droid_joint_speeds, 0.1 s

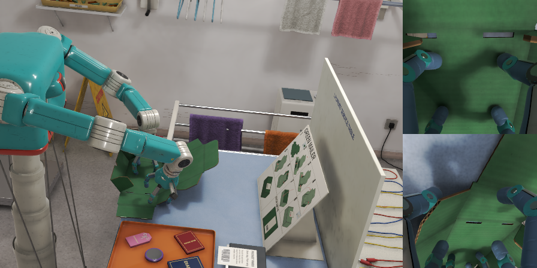R joints 80 35 -103 59 129 -68 -125, 493 -176 40, -31 25 -92, -81 43 39, 79, tips 0 -46 123, 45 0 123, 0 46 123, -45 0 123. L joints 59 12 -63 73 57 -89 -74, 445 17 15, 0 0 -100, 76 65 -1, 78, tips 0 46 123, 46 0 123, 0 -46 123, -45 0 123. Torso joints 559. Base. Camera 481 -1591 1087, 9 87 -49, 99 -5 9

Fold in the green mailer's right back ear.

[0.24, 0.14, -0.05, 0.72, -0.21, 0.12, 0.29, 0.38, 0.000, 0.000, 0.000, 0.000, 0.000, 0.000, 0.000, 0.000, 0.000, 0.000, 0.000, 0.000, -0.01, 0.01, 0.00, 0.01, 0.00, 0.00, 0.00, 0.37, 0.000, 0.000, 0.000, 0.000, 0.000, 0.000, 0.000, 0.000, 0.000, 0.000, 0.000, 0.000, 0.000, 0.000, 0.000, 0.00]
